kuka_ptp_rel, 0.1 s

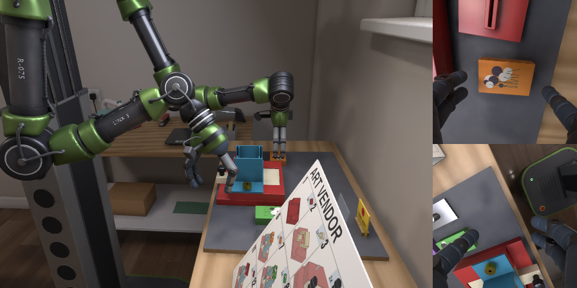R joints -19 -20 134 -24 -81 -144, 373 -170 126, 0 0 -100, -93 36 0, 66, tips 0 -42 145, 12 41 147, -12 41 147. L joints -12 16 86 -41 -105 -90, 555 194 66, 0 0 -100, 4 100 0, 95, tips 0 57 146, 12 -55 147, -12 -55 147. Torso joints 730. Base. Camera 479 -817 506, -13 91 -39, 99 12 -5

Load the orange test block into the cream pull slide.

R: GRIP(66.5)
L: PTP_REL {A1 0.07, A2 0.03, A3 -1.33, A4 0.19, A5 0.84, A6 1.00}
L: GRIP(94.9)
